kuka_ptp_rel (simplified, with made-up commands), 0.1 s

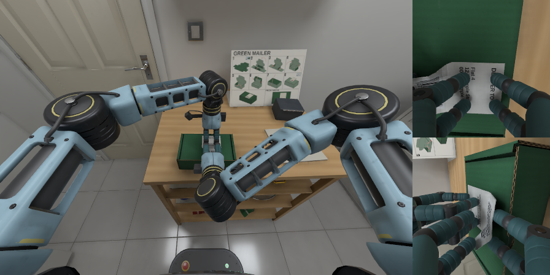R joints 101 14 -115 133 -149 101 124, 432 -18 99, 88 0 -48, -48 0 -88, 20, tips 19 -15 131, 19 21 133, -19 15 131, -19 -14 131. L joints 96 6 -95 69 -82 88 62, 513 -19 87, -1 0 -100, 100 0 -1, 23, tips 19 18 131, 19 -21 132, -19 -21 132, -19 18 131. Torso joints 660. Base. Head 0 47. Camera 134 0 500, 68 0 -73, 0 -100 0

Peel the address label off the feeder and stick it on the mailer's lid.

R: PTP_REL {A1 0.03, A2 0.21, A3 1.20, A4 0.59, A5 1.48, A6 0.36, A7 -0.26}
R: GRIP(18.7)
L: GRIP(23.5)
